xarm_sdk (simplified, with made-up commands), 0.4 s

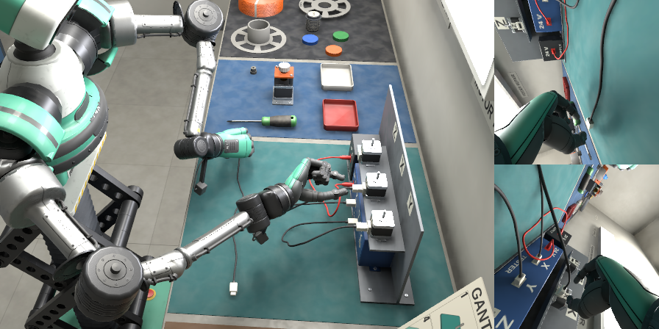R 639 -38 1016, 99 9 -9, -9 100 4, 14, tips 15 27 124, 15 68 125, 7 45 67, -10 42 60, -22 40 54. L 395 208 896, -4 81 -59, -100 -5 -1, 14, tips 15 -27 124, 15 -67 125, 7 -44 74, -10 -40 66, -21 -39 60. Base. Camera 499 -865 1840, -6 73 -68, 100 7 0
right.set_servo_cartesian([639.3, -38.1, 1016.1, 159.2, 84.3, 164.2])
right.set_gripper_position(125)
right.move_thumb(15.3, 27.2, 123.8)
right.move_index(15.2, 67.9, 125.0)
right.move_middle(6.5, 44.7, 67.4)
right.move_ring(-9.8, 42.2, 59.6)
right.move_little(-22.0, 40.2, 54.5)
left.set_servo_cartesian([395.2, 208.3, 896.2, -179.1, 54.2, -86.5])
left.set_gripper_position(120)
left.move_thumb(14.7, -26.6, 124.2)
left.move_index(15.3, -66.8, 125.5)
left.move_middle(6.6, -43.5, 74.3)
left.move_ring(-9.6, -40.5, 66.0)
left.move_little(-21.4, -38.9, 59.8)
base.move(0.0, 0.0, 0.0)

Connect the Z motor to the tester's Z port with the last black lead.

right.set_servo_cartesian([581.8, -61.9, 1020.3, 155.3, 78.9, 147.0])
right.move_thumb(15.3, 26.5, 124.7)
right.move_index(15.3, 67.4, 124.8)
right.move_middle(6.5, 43.7, 73.0)
right.move_ring(-9.8, 39.5, 63.6)
right.move_little(-20.9, 38.6, 57.5)
left.set_servo_cartesian([395.2, 208.7, 896.7, -179.1, 54.2, -86.4])
left.set_gripper_position(124)
left.move_thumb(14.6, -26.0, 124.9)
left.move_index(14.4, -67.7, 125.2)
left.move_middle(6.5, -43.5, 74.3)
left.move_ring(-9.7, -40.5, 66.2)
left.move_little(-21.1, -38.9, 60.5)
base.move(0.3, 0.0, 0.0)
